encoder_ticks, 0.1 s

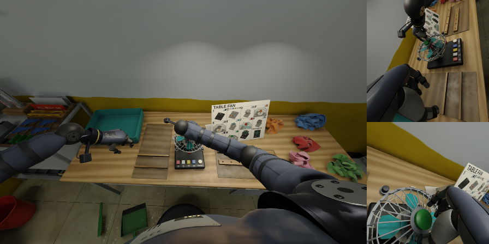R joints 35 20 -58 91 1 -98 90, 544 -145 181, 0 -3 -100, 75 -66 2, 40, tips 15 9 124, 15 84 126, 6 44 74, -10 41 65, -21 39 59. L joints 62 65 -81 113 90 -46 -29, 450 200 290, 0 0 -100, -36 93 0, 26, tips 15 -19 125, 15 -75 125, 6 -43 74, -10 -40 66, -22 -39 59. Torso joints 916. Camera 125 -16 822, 62 -13 -77, -21 -98 0
2449,2274,1389,3081,2061,933,3075,40,15,9,124,15,84,126,6,44,74,-10,41,65,-21,39,59,2754,2791,1131,3334,3072,1528,1721,26,15,-19,125,15,-75,125,6,-43,74,-10,-40,66,-22,-39,59,916

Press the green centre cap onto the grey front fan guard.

2453,2278,1395,3096,2065,919,3069,41,15,9,124,15,84,126,6,44,74,-10,40,66,-21,39,59,2754,2791,1131,3334,3072,1528,1721,26,15,-19,125,16,-76,125,6,-43,74,-10,-40,66,-21,-39,59,916
